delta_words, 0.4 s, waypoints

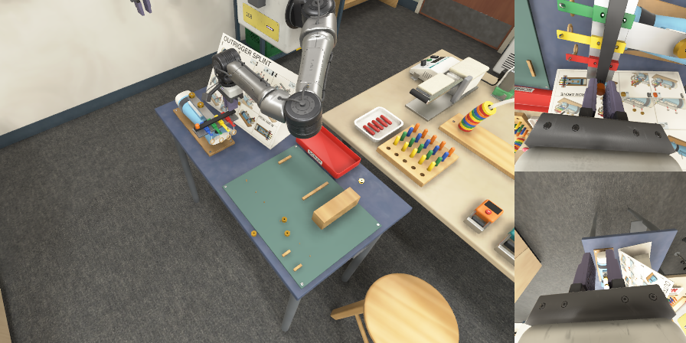R -446 586 1228, 0 100 0, 77 0 64, 20. L -100 753 864, 0 100 0, -58 0 81, 14. Base. Camera 927, 0 80 60, 100 1 0

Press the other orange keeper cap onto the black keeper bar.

R right 0 L down 12 cw 1 close 14 B499500500
